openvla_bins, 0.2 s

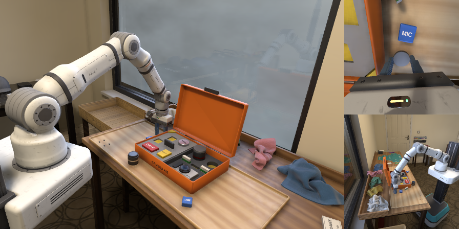R -61 109 1321, -5 92 39, -79 -27 54, 46. Camera 645, 5 -92 -39

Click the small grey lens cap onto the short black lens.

128 120 124 128 128 128 84
